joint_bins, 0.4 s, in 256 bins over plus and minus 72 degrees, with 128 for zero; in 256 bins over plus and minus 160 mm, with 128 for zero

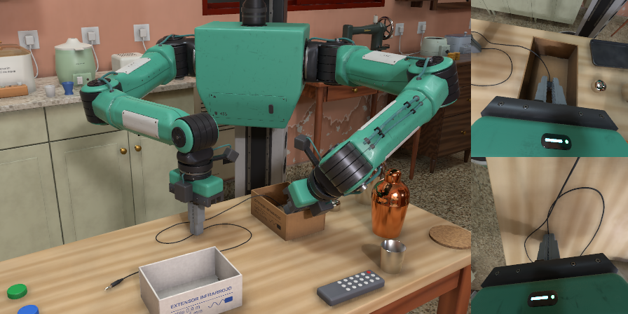R joints 83 9 -84 68 -99 92 -95, 684 6 812, 0 -1 -100, 46 89 -1, 0. L joints 95 36 -111 71 143 -90 68, 609 197 843, -53 -48 -70, -67 74 0, 11. Torso joints 504. Camera 1542 287 1308, -91 -21 -35, -22 97 0

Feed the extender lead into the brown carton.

134 129 131 131 132 133 126 1 128 128 128 128 128 128 128 17 128
